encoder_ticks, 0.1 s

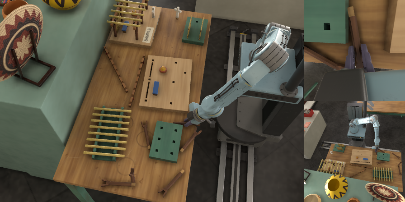R joints -77 55 -26 105 -40 5 88, 420 451 16, 50 11 -86, 22 -98 0, 15. Torso joints 507. Base. Camera 457 1132 1294, 11 -52 -85, -98 -19 0
1177,2669,1754,3244,1596,2109,3054,15,507,0,0,2048

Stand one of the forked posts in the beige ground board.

1183,2647,1764,3247,1590,2128,3039,0,507,0,0,2048
